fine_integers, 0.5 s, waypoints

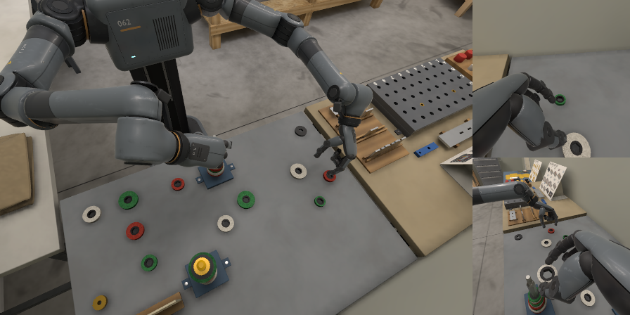R 577 14 1061, -50 28 -82, 61 78 -10, 18, tips 17 23 124, 26 71 125, 6 44 68, -13 41 61. L 696 358 897, -3 -58 -81, -99 -11 11, 33, tips 17 -12 124, 27 -80 125, 6 -44 75, -13 -41 67. Camera 873 -102 1555, -42 27 -87, 45 89 6
57746,1378,106098,-8640,-23885,-1287,1845,1709,2254,12396,2566,7055,12515,560,4441,6836,-1329,4095,6091,69602,35780,89748,19739,-16973,5172,3331,1699,-1240,12351,2661,-8043,12467,560,-4401,7477,-1313,-4053,6669

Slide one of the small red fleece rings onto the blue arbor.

57566,1430,106040,-8640,-23876,-1292,290,1790,2620,12353,2562,6701,12461,560,4411,6790,-1344,4093,6105,71332,40350,83673,22111,-14525,6181,3312,1707,-1215,12352,2705,-8055,12470,560,-4409,7434,-1320,-4061,6648
